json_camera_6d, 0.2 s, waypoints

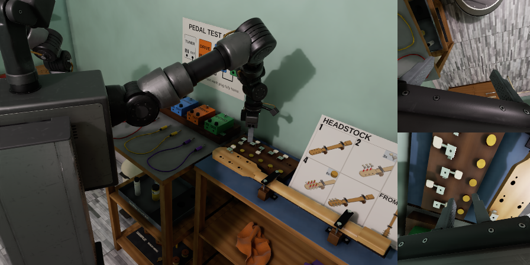R 211 16 1338, 1 85 53, -20 52 -83, 32. L -497 -75 1254, -3 85 53, -94 15 -30, 110. Base. Camera 829, 3 -85 -53
{"right": {"position": [0.211, 0.016, 1.338], "rotation": [0.980, 0.096, -0.171, -0.196, 0.516, -0.834], "gripper": 0.032}, "left": {"position": [-0.497, -0.075, 1.254], "rotation": [0.330, 0.510, -0.795, -0.943, 0.149, -0.297], "gripper": 0.110}, "base": [0.000, 0.000, 0.000]}

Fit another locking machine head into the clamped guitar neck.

{"right": {"position": [0.226, 0.013, 1.344], "rotation": [0.774, 0.339, -0.535, -0.633, 0.392, -0.667], "gripper": 0.032}, "left": {"position": [-0.497, -0.075, 1.254], "rotation": [0.330, 0.509, -0.795, -0.943, 0.148, -0.297], "gripper": 0.110}, "base": [0.000, 0.000, 0.000]}
